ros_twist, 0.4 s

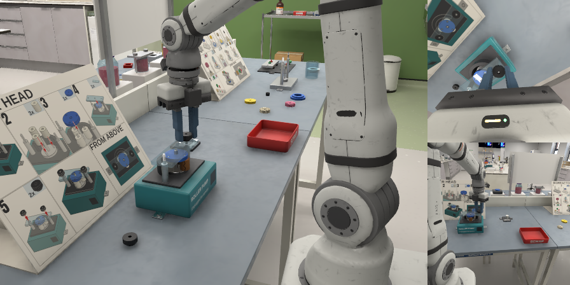R 427 -168 130, 0 0 -100, -60 -80 0, 26. Camera 103 647 484, 28 -88 -39, -95 -30 -1

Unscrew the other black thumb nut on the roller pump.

twist: {linear: {x: 0.000, y: 0.000, z: 0.000}, angular: {x: 0.01, y: 0.01, z: 2.25}}
gripper: {position: 0.000}
